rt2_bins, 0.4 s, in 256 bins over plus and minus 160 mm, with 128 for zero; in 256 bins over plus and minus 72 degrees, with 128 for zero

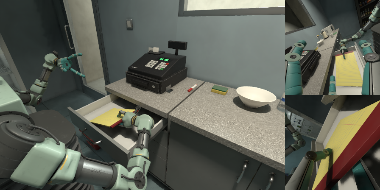R 512 -5 813, 3 94 -34, -2 -34 -94, 3, tips 0 -10 146, 6 8 144, -3 8 146. L 457 289 1098, 23 -97 -7, -97 -23 5, 142, tips 0 82 147, 71 -41 147, -71 -41 147. Camera 68 -603 1372, 65 58 -48, 66 -75 -3

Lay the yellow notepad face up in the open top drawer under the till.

0 128 128 122 123 129 128 244 128 111 142 145 140 148 111 141 152 128 128 128 128 128 128 0 128 128 128 128 128 128 128 128 128
